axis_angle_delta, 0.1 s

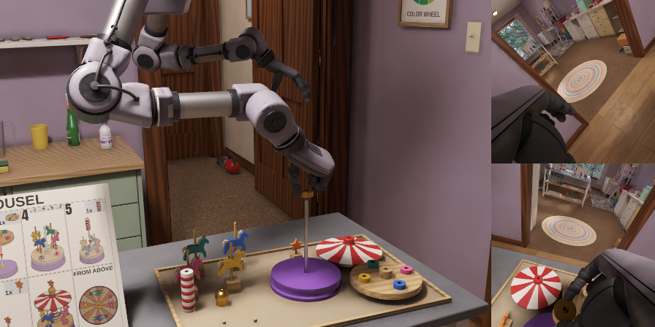R 321 -290 229, -6 32 -94, 99 11 -3, 14, tips 16 25 124, 22 63 126, 5 45 63, -12 43 56, -28 40 51. L 359 351 311, 7 0 -100, -100 -2 -7, 96, tips 15 12 123, 26 -105 124, 5 -106 125, -16 -106 122, -40 -102 103. Base. Camera 139 -1402 612, 4 96 -28, 100 -5 -2

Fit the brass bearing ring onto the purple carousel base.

right position: 0.0 0.0 -0.5; gripper: 0.0; thumb: 0.1 1.4 -0.3; index: -0.1 -1.2 -0.4; ring: 0.0 0.0 0.0; little: 0.0 -0.1 0.1
base: 0.0 0.0 0.0
